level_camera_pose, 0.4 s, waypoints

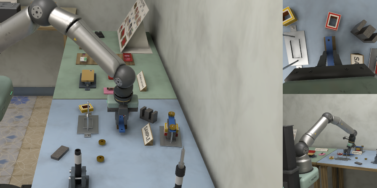R -35 715 1146, -3 97 26, 99 0 11, 21. Base. Camera 746, 3 46 89, 100 -6 0
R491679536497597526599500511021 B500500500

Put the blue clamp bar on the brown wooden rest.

R491679537497597526599500511000
